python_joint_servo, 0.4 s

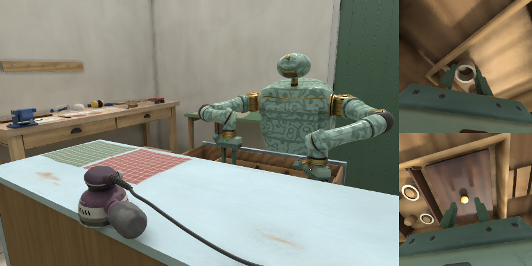R joints 97 36 -81 96 -135 115 21, 564 -171 73, 0 0 -100, 0 -100 0, 41. L joints 103 35 -97 78 -121 96 -35, 621 221 23, 0 1 -100, -77 -64 -1, 42. Torso joints 174. Base. Camera 1622 386 486, -81 -55 -22, -56 83 -2
right.servo_j([1.700, 0.632, -1.418, 1.670, -2.358, 2.003, 0.359])
right.gripper.move(0.041)
left.servo_j([1.794, 0.604, -1.698, 1.367, -2.113, 1.681, -0.611])
left.gripper.move(0.042)
torso.move(0.174)
base.move(0.000, 0.000, 0.000)

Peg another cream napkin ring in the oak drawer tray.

right.servo_j([1.700, 0.633, -1.417, 1.672, -2.358, 2.003, 0.360])
left.servo_j([1.838, 0.612, -1.698, 1.389, -2.104, 1.722, -0.620])
left.gripper.move(0.032)
